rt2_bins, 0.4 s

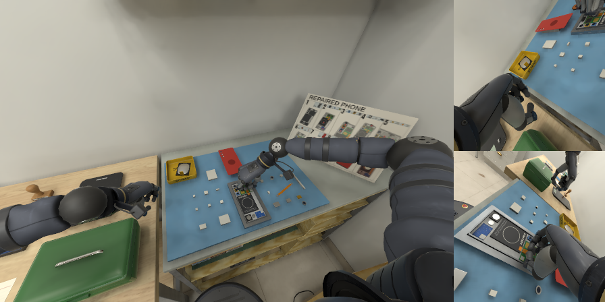R 454 -187 912, 0 3 -100, -4 100 3, 0, tips 18 38 106, 19 54 107, 6 43 70, -9 40 62, -21 40 56. L 440 167 968, 0 0 -100, -90 43 0, 6, tips 18 -32 106, 18 -61 108, 7 -43 74, -10 -40 66, -21 -39 59. Base. Camera 132 -21 1456, 71 -18 -68, -24 -97 0

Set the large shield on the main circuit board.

0 134 128 146 128 128 128 246 128 127 128 128 130 128 128 128 129 128 128 129 128 128 130 128 128 128 128 128 128 239 128 128 128 128 128 128 128 128 128 128 128 128 128 128 128 128 128 128
